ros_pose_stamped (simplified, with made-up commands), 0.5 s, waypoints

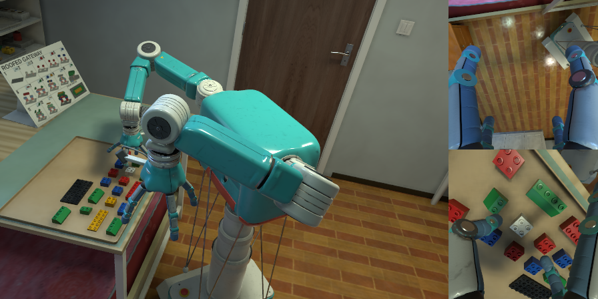R 337 -322 840, -1 0 -100, 64 77 -1, 73, tips 0 -43 123, 96 0 109, 0 44 123, -96 0 108. L 451 314 1179, 0 0 -100, 1 -100 0, 126, tips 0 73 123, 73 0 123, 0 -73 123, -73 0 123. Base. Camera 648 817 1702, -45 -70 -55, -88 46 14
right_pose: {position: {x: 0.3374, y: -0.3224, z: 0.8402}, orientation: {x: -0.339, y: -0.941, z: 0.002, w: 0.004}}
right_gripper: {position: 0.0733}
right_thumb: {thumb_x: 0.0000, thumb_y: -0.0431, thumb_z: 0.1229}
right_index: {index_x: 0.0960, index_y: 0.0000, index_z: 0.1088}
right_middle: {middle_x: 0.0000, middle_y: 0.0436, middle_z: 0.1228}
right_ring: {ring_x: -0.0960, ring_y: 0.0000, ring_z: 0.1085}
left_pose: {position: {x: 0.4513, y: 0.3143, z: 1.1794}, orientation: {x: -1.000, y: -0.005, z: -0.002, w: 0.002}}
left_gripper: {position: 0.1261}
left_thumb: {thumb_x: 0.0000, thumb_y: 0.0727, thumb_z: 0.1231}
left_index: {index_x: 0.0728, index_y: 0.0000, index_z: 0.1231}
left_middle: {middle_x: 0.0000, middle_y: -0.0728, middle_z: 0.1231}
left_ring: {ring_x: -0.0728, ring_y: 0.0000, ring_z: 0.1231}
base: {forward: 0.0000, left: 0.0000, turn_left: 0.000}

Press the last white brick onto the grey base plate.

right_pose: {position: {x: 0.3407, y: -0.3243, z: 0.8090}, orientation: {x: -0.339, y: -0.941, z: 0.001, w: 0.004}}
right_gripper: {position: 0.0552}
right_thumb: {thumb_x: 0.0000, thumb_y: -0.0311, thumb_z: 0.1229}
right_index: {index_x: 0.0956, index_y: 0.0000, index_z: 0.1083}
right_middle: {middle_x: 0.0000, middle_y: 0.0316, middle_z: 0.1228}
right_ring: {ring_x: -0.0954, ring_y: 0.0000, ring_z: 0.1092}
left_pose: {position: {x: 0.4512, y: 0.3142, z: 1.1794}, orientation: {x: -1.000, y: -0.005, z: -0.002, w: 0.002}}
